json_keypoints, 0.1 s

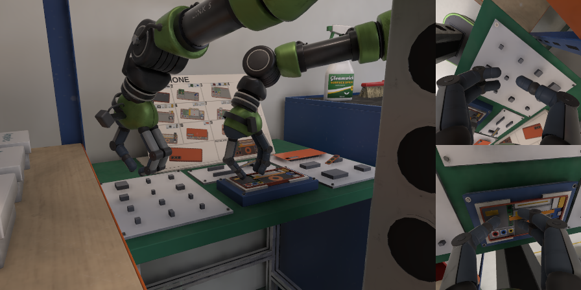R 311 43 44, 0 -18 -98, 0 -98 18, 28, tips 0 -22 145, 12 23 147, -12 23 147. L 296 300 85, 0 0 -100, 87 49 0, 22, tips 0 20 130, 12 -19 131, -12 -19 131. Base. Camera -282 428 271, 87 -44 -23, -46 -89 -2
{"right": {"points": [310.5, 64.8, 162.5, 310.7, 67.0, 40.1, 310.8, 19.6, 48.8], "thumb": [0.0, -21.9, 144.7], "index": [11.5, 23.5, 146.5], "middle": [-11.5, 23.3, 146.5]}, "left": {"points": [295.5, 300.4, 205.2, 313.9, 310.8, 85.2, 277.2, 289.8, 85.2], "thumb": [0.0, 20.3, 129.7], "index": [11.5, -19.0, 130.6], "middle": [-11.5, -19.2, 130.5]}, "base": [0.0, 0.0, 0.000]}

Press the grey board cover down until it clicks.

{"right": {"points": [310.2, 63.1, 150.2, 310.3, 66.2, 27.5, 310.4, 15.0, 37.2], "thumb": [0.0, -25.7, 146.2], "index": [11.5, 24.3, 146.3], "middle": [-11.5, 24.2, 146.3]}, "left": {"points": [295.5, 300.4, 205.3, 313.9, 310.8, 85.3, 277.0, 289.9, 85.3], "thumb": [0.0, 21.0, 129.7], "index": [11.5, -19.1, 130.5], "middle": [-11.5, -19.3, 130.4]}, "base": [0.0, -0.1, 0.000]}
